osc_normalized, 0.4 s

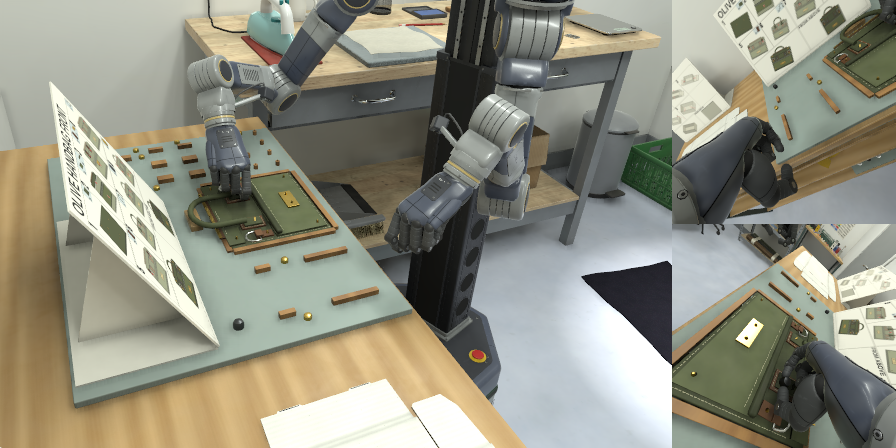R 476 -123 22, -2 -1 -100, 39 92 -2, 5, tips 16 32 108, 20 60 108, 6 45 63, -10 43 56, -22 42 51. L 418 272 75, 0 0 -100, -97 26 0, 10, tips 18 -29 107, 17 -65 108, 7 -43 74, -10 -40 66, -21 -39 60. Base. Camera 1077 735 640, -60 -58 -55, -72 70 4

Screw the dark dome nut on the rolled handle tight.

[-0.003, 0.000, 0.001, 0.000, 0.000, 0.000, 0.65, -0.033, -0.203, 0.093, -0.022, 0.191, 0.079, 0.000, -0.006, 0.019, 0.001, -0.008, 0.013, -0.004, -0.001, 0.010, 0.000, 0.000, 0.000, 0.000, 0.000, 0.000, 0.78, 0.000, 0.000, 0.000, 0.000, 0.000, 0.000, 0.000, 0.000, 0.000, 0.000, 0.000, 0.000, 0.000, 0.000, 0.000, 0.000, 0.000, 0.000]
